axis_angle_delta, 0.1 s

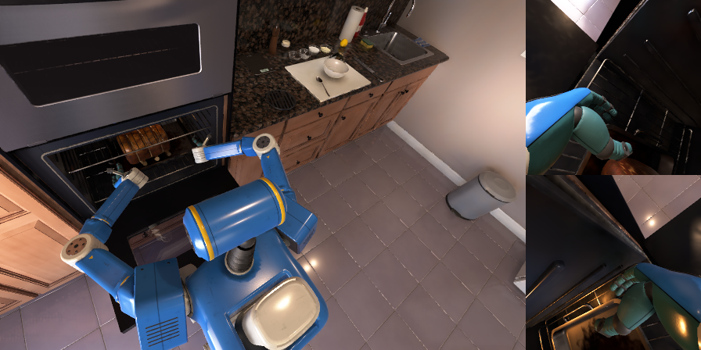R 763 -201 777, 97 2 -24, -20 -49 -85, 58, tips 15 10 124, 21 83 125, 4 83 125. L 765 208 776, 97 -2 -23, 19 -49 85, 57, tips 15 -11 124, 21 -82 125, 4 -83 125. Base. Camera -68 138 1779, 39 -43 -81, -56 -81 16

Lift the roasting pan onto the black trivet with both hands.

right position: 4.0 0.0 -0.6; rotation: 0.23 -0.53 0.82 1.8; thumb: 0.0 -0.1 0.0; index: 0.0 0.1 0.0
left position: 3.9 -0.2 -0.6; rotation: -0.39 -0.62 -0.68 1.5; gripper: 5.7; thumb: 0.0 0.1 0.0; index: 0.0 -0.1 0.0; middle: 0.0 0.0 0.0
base: 0.0 0.0 0.0
